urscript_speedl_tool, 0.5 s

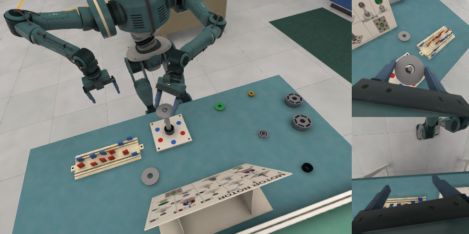R -402 609 627, 0 100 0, 90 0 44, 110. L -112 592 501, -36 76 -53, -83 -1 55, 74. Base. Camera 1591, -9 79 61, 99 11 0

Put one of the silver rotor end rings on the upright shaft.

speedl(in_tool([0.000, 0.000, 0.000, 0.00, 0.00, 0.00]), a=5) # right
rq_move(0) # right
speedl(in_tool([-0.054, -0.001, 0.065, 0.00, 0.00, 0.00]), a=5) # left
rq_move(106) # left
set_base([0.000, 0.000, 0.000])
